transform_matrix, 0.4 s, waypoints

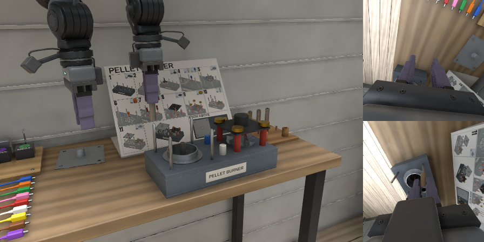R 299 111 212, 0 0 -100, 99 -10 0, 15. L 258 279 187, 0 0 -100, 99 12 0, 36. Base. Camera -367 312 373, 88 -37 -31, -40 -92 -3
right matrix: 0.102 0.995 0.000 0.299 0.995 -0.102 0.000 0.111 0.000 0.000 -1.000 0.212; gripper: 0.015
left matrix: -0.121 0.993 0.000 0.258 0.993 0.121 -0.002 0.279 -0.002 0.000 -1.000 0.187; gripper: 0.036
base: 0.000 0.000 0.000

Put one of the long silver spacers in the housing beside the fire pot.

right matrix: 0.101 0.995 -0.002 0.300 0.995 -0.101 0.004 0.110 0.004 -0.002 -1.000 0.205; gripper: 0.008
